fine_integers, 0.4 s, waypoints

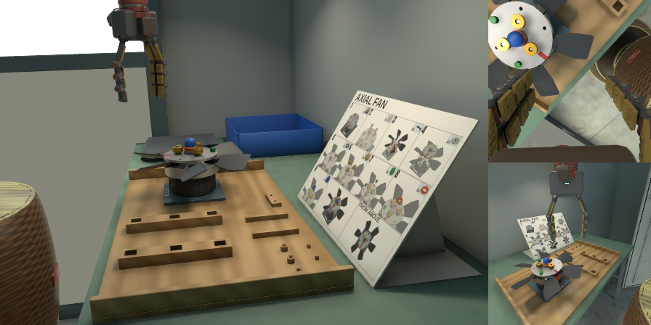R 421 101 280, -1 0 -100, -79 -61 1, 90. Base. Camera 416 -909 387, 23 93 -28, 97 -24 -3
42130,10098,27989,28179,-13800,-76,8986,0,0,0

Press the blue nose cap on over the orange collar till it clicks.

done
